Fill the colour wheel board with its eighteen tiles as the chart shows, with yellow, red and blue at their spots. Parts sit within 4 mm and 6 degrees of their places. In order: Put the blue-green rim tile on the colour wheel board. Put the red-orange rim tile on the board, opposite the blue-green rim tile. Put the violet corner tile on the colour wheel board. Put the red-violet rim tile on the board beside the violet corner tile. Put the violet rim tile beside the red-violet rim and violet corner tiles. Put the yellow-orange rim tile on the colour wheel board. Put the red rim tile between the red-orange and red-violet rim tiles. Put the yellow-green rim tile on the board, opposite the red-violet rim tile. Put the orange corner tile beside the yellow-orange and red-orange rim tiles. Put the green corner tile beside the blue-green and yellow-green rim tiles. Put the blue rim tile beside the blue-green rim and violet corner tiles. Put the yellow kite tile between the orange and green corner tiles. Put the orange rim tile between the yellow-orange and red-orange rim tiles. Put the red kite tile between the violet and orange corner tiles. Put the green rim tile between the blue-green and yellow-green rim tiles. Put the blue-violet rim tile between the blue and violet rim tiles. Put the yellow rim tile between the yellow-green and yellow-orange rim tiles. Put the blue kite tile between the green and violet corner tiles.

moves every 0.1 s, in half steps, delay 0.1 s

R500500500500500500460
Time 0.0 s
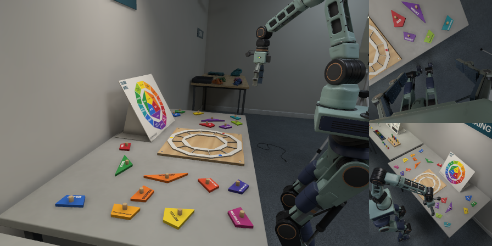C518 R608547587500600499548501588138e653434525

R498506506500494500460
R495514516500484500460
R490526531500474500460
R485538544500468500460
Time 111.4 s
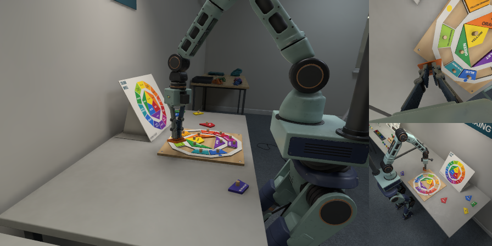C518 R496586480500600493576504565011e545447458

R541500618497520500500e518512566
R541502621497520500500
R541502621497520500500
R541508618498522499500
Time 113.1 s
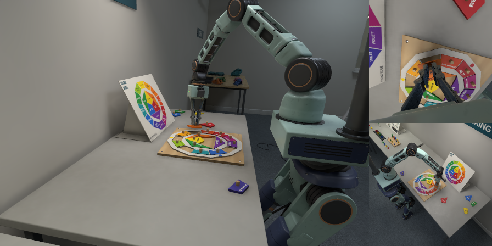C518 R518591543496599488595507529011e553463494

R496536505
R499524502500500500500
R500514500
R502512501
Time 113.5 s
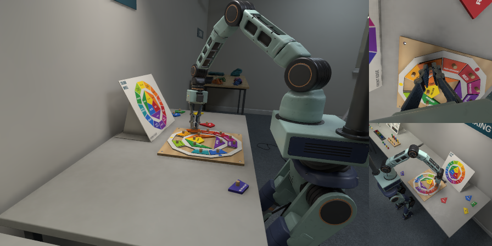C518 R517598544496599487595507529011e551468497

R503510505
R507508508503500497500
R505510507509500495500
R502512504516500493500
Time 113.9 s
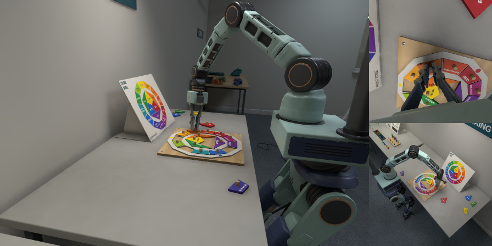C518 R518599544496599487595508529011e551469498

R498510499518500494500
R498508499515500497520
hold
R499504502
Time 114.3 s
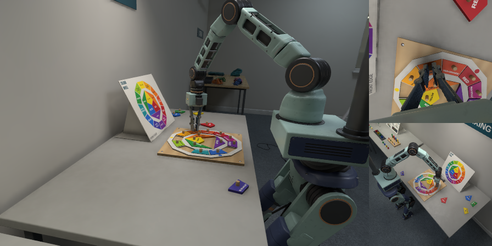C518 R518600544500600499596500530012e547466492

R500498500
hold
hold
hold
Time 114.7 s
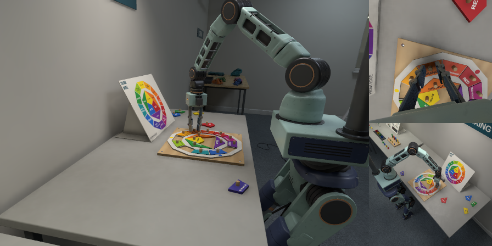C518 R518601544500600500596500530032e547466492

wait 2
R500482500
R502464504500498500500
R509460520500482500500
R520466539500464500500
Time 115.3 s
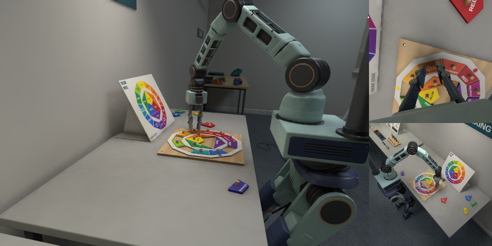C518 R518597544500600500595500530032e548464490

R529478562500450500500
R537488581500442500500
R546500596500438500500
R549510604500438500500
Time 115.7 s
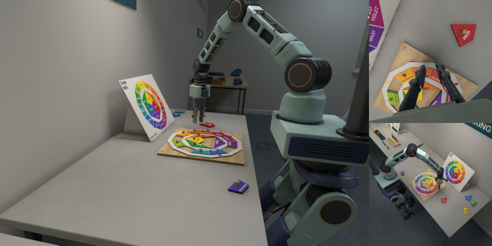C518 R524591557500600500579500561032e555465497

R548512600500438500500
R542512591502440501500
R535510575502446501500
R527510558503456500500
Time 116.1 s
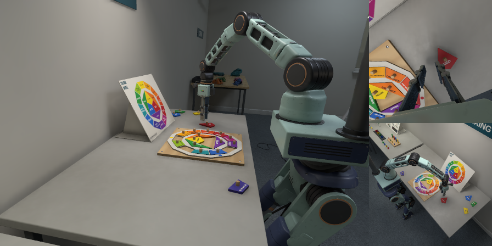C518 R533593576500600499548501588032e565476511

R518508538503472500500
R511504522502484501500
hold
R500500503501498498500
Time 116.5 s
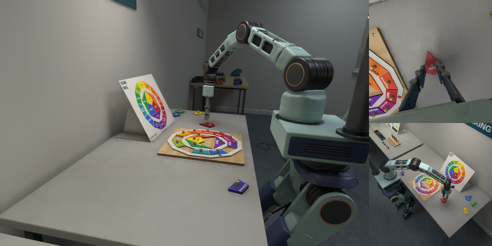C518 R538595587500600500521500598032e569483516

hold
R498502499500500500500
R500504500
R500516500
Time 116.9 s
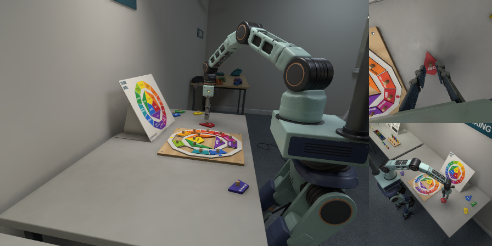C518 R538595587500600500520500598032e569484516

R501530498
R503534500
R502530501500500500468
R500518500
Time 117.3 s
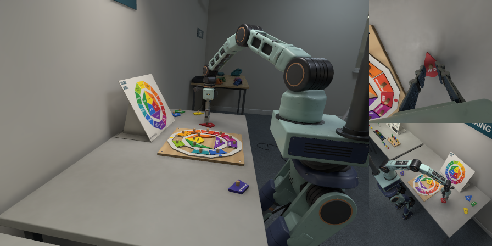C518 R538600587500600500520500598032e568486517

R500506500
hold
hold
hold
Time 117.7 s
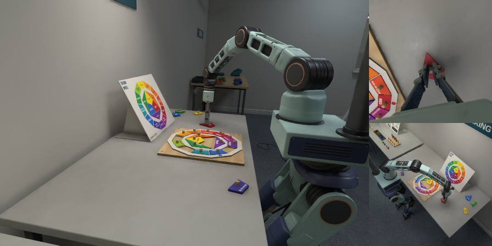C518 R539603587500600500520500598012e568488518

R500494500
R500470500
R500446497500504500500
R500438484500520500500
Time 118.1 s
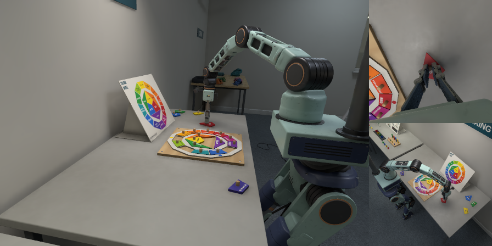C518 R539600587500600500520500598011e568486517

R498446470498538499500
R497462453498552496500
R497476441498562496500
R498490429497564497500
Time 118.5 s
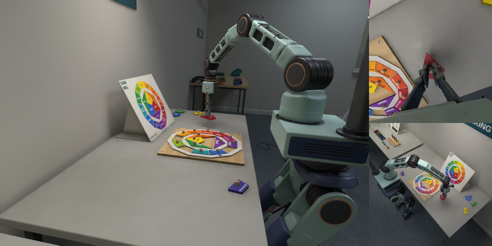C518 R538589581501600500545500590011e567475511

R499498422496566499500
R496500419496566499500
R496500419494564498500
R497502421494564498500
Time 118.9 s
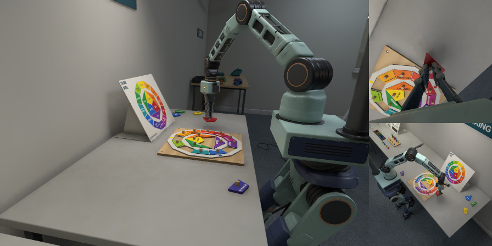C518 R538588565501600498582500558011e563464501

R497504421496564499500
R497504418496566499500
R497506418496566499500
R497506421496564499500
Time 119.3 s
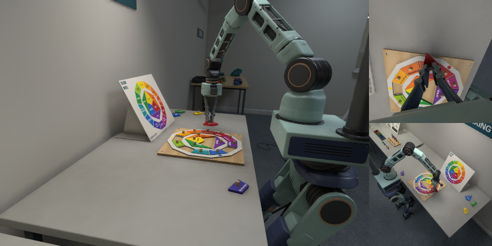C518 R537588547500600494599501512011e559457492

R499508422494564501500
R498508426496564502500
R499508432496564502500
R498506442496558502500
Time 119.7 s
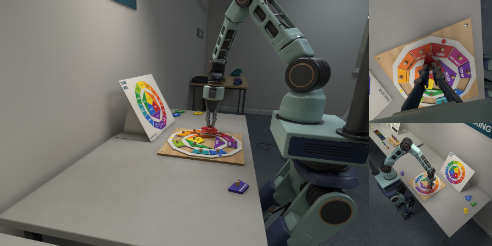C518 R537590532497600493595500470011e557451483

R500504456496548502500
R500504472497530500500
R499504482497516500500
hold
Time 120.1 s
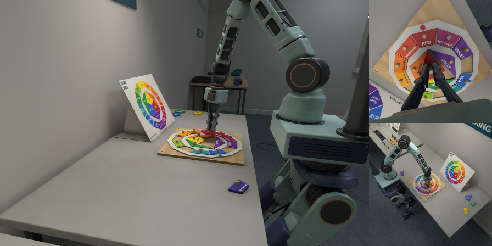C518 R537591521493599493575500434011e556449478

hold
hold
R502514501
R503526503500498497500
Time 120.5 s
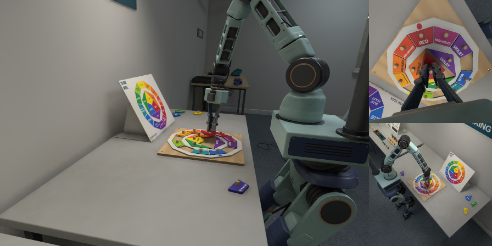C518 R537591520493599492573500432011e556448478

R503528503
R499520502500500500500
R500514500
R502510501
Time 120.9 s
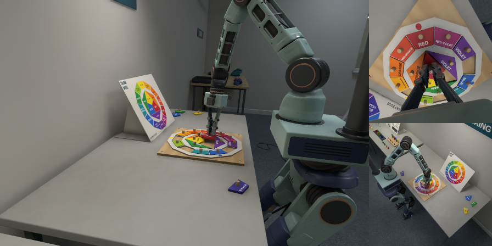C518 R537597520494599491573499432011e554452482

R505508504
R505504507503500500500
R503504503507500495500
R498506499509500492500
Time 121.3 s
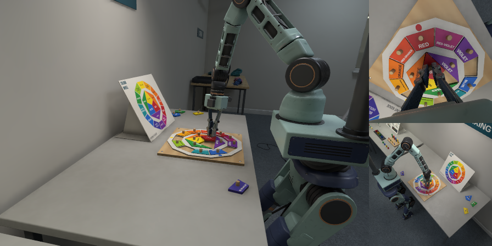C518 R537598521493599492573499432011e554453483

R497508497509500489500
R497508497508500491520
R498502499
R498498499
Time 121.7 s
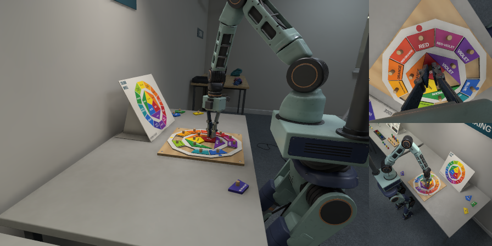C518 R537600520501600499573499432011e548454478

R500496500
hold
hold
hold
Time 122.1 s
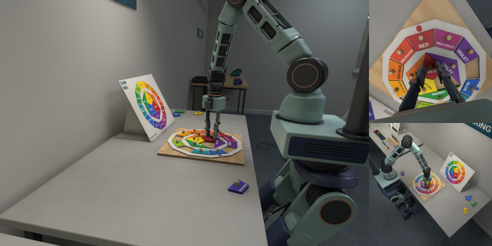C518 R537599520501600499573499432032e548453477

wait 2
R500480500
R500460500
R501450498
R500456500
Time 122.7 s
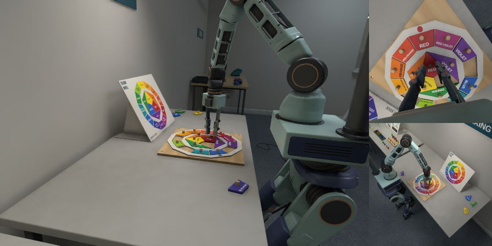C518 R537595520501600499573499432032e549451475

R500468500
R500482500500500500500
hold
hold
